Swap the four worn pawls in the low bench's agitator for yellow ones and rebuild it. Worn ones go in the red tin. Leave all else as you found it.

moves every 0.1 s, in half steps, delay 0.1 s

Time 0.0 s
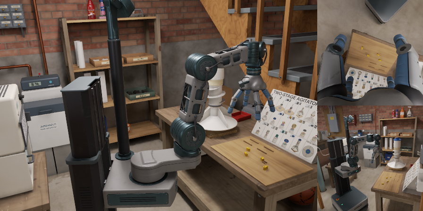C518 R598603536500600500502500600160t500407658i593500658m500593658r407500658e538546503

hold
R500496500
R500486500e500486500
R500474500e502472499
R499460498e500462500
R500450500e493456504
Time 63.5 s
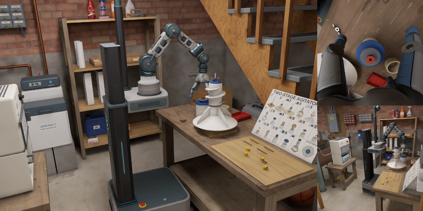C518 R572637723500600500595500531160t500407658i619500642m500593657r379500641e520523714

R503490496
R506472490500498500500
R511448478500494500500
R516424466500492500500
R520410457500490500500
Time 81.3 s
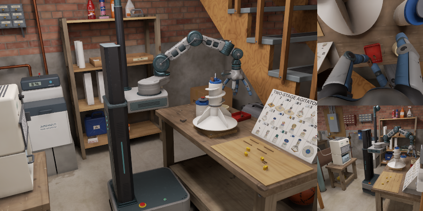C518 R626632695501600502552498586017t500482656i598500656m500517656r402500656e560542697

R555590522501538497500
R554588520502534499500
R549582514504530498500
R533566510503522496500
R516548505501510497500
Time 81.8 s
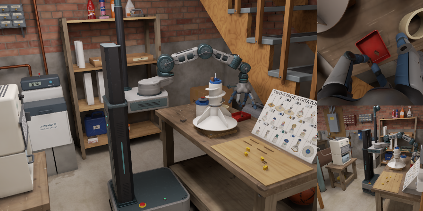C518 R639656701502600503576497565016t500482656i598500656m500517656r402500656e573561697

R507530501
R504516498
R499506498
hold
R500500500
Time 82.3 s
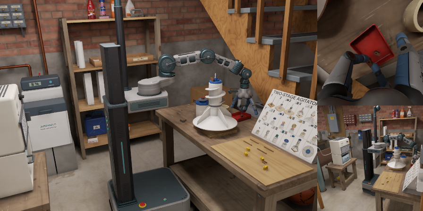C518 R640662701502600503577496563016t500482656i598500656m500517656r402500656e574564696

R500500500500502500500
hold
R500500500
hold
hold
R500514500
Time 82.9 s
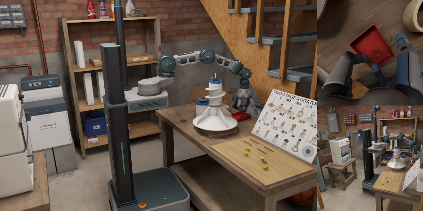C518 R640662701503600503578496563016t500482656i598500656m500517656r402500656e574564696

R500530500499500498500
R500542500
R499546498
R501536497
R502522499t500504498i499500500m500493497r501500500
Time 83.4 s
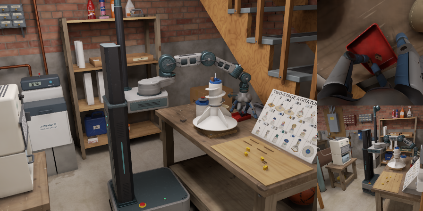C518 R640671701503600502578496563016t500482656i598500656m500517656r402500656e576570696

Rt500501499i499500500m500498499r501500500
Rt500499500i501500500m500501500r499500500
Rt500497500i501500500m500503500r499500500
Rt500495500m500505500
Rt500493500i512500493m500507500r488500493
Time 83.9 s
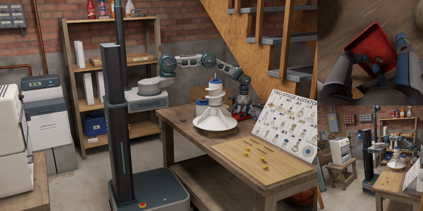C518 R640673701503600502578496563021t500479656i598500656m500519657r402500656e576571696

Rt500495501i518500489r485500491
Ri518500488m500504501r485500491
R500490500i513500490r486500490e496496502
R498470501i509500492r489500491e491484505
R492444498i506500495m500501500e485464506
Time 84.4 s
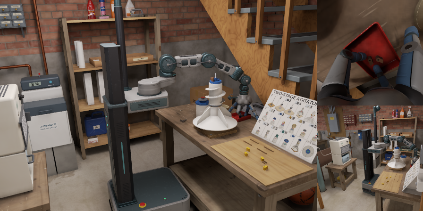C518 R640671701503600502578496563034t500473657i618500643m500526657r383500644e575570696

R480422493i504500497r495500496
R465408490t500501500m500499500
R448404488499502503500i501500499m500499500
R437406484r499500499
R435408481
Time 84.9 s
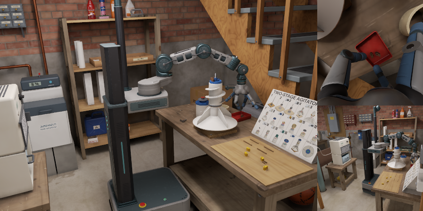C518 R632649699504600502578496562033t500474657i624500638m500526657r377500639e563549698

R435408481499502503500
R435408481
R434408479497502504500e431436503
R433410477e433444502
R435410476500502504500e433448498
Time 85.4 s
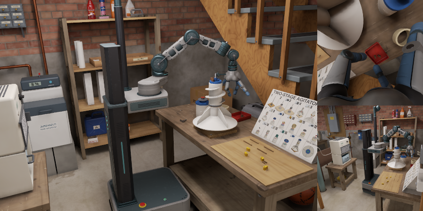C518 R614624693503600501579496561033t500474657i624500638m500526657r376500638e544529698

R436410474500502504500
R435410472499502503500
R434410470499502503500
R436412466497502504500
R438412461498502505500
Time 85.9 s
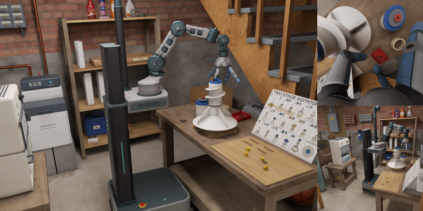C518 R597600686503600501581497559033t500474657i624500638m500526657r376500638e525516698

R438416457500502504500
R438418449499504503500
R446430438
R455448426500502504500
R472474428500502504500
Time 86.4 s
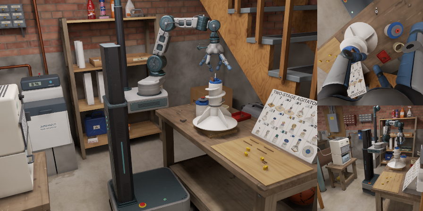C518 R581579673502600500582498558033t500474657i624500638m500526657r376500638e512510696

R489504447
R497518470
R500518487
R501510497
hold
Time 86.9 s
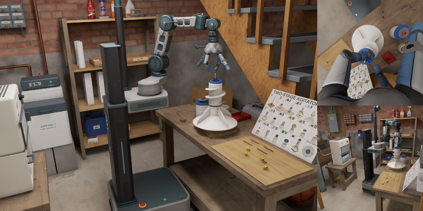C518 R579580662500600501582500557033t500474657i624500638m500526657r376500638e514510694

hold
R500500500
hold
hold
R499516498
R501532497500502500500
